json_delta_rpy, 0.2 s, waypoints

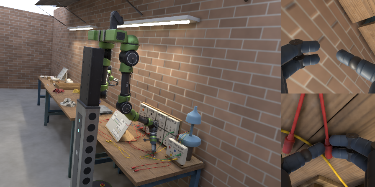R 377 -315 2, 14 -11 -98, 63 78 0, 7, tips 0 -13 129, 12 11 130, -12 12 132. L 360 505 419, 75 -1 -66, -48 69 -55, 24, tips 0 21 130, 12 -20 131, -12 -20 131. Base. Camera -684 -1606 808, 54 82 -19, 84 -52 13

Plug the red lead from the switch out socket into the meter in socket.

{"right": {"position": {"x": -0.3, "y": -0.1, "z": -2.0}, "rotation": {"roll": 0.0, "pitch": 0.0, "yaw": -0.1}, "grip": 0.05, "thumb": {"thumb_x": 0.0, "thumb_y": 1.0, "thumb_z": 0.0}, "index": {"index_x": 0.0, "index_y": 1.0, "index_z": 0.0}, "middle": {"middle_x": 0.0, "middle_y": -1.0, "middle_z": -1.0}}, "left": {"position": {"x": 0.2, "y": 0.1, "z": 0.0}, "thumb": {"thumb_x": 0.0, "thumb_y": -0.1, "thumb_z": 0.1}, "index": {"index_x": 0.0, "index_y": -0.5, "index_z": 0.1}, "middle": {"middle_x": 0.0, "middle_y": 0.1, "middle_z": 0.1}}, "base": {"forward": 0.2, "left": 0.0, "turn_left": 0.0}}
